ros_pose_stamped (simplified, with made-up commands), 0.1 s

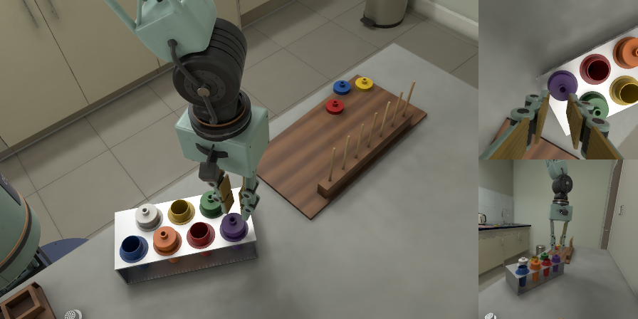R 430 -543 954, 0 0 -100, -34 94 0, 29. Base. Camera 174 -884 1633, 39 48 -79, 70 -71 -9
pose: {position: {x: 0.4303, y: -0.5425, z: 0.9543}, orientation: {x: -0.174, y: 0.985, z: -0.001, w: 0.001}}
gripper: {position: 0.0289}
base: {forward: 0.0000, left: 0.0000, turn_left: 0.000}

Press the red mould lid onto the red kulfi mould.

pose: {position: {x: 0.4814, y: -0.5321, z: 0.9573}, orientation: {x: -0.175, y: 0.985, z: 0.000, w: -0.001}}
